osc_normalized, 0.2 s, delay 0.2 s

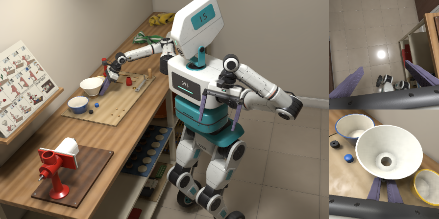R 261 -666 25, 56 -23 -80, -39 -92 0, 16. L 296 346 323, 30 0 -96, 48 -86 15, 128. Base. Camera 1233 1192 1264, -51 -65 -56, -75 66 -7

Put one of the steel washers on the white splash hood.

[-0.094, 0.043, 0.002, 0.000, 0.000, 0.000, 0.82, 0.000, 0.000, 0.000, 0.000, 0.000, 0.000, -1.00, 0.000, 0.000, 0.000]
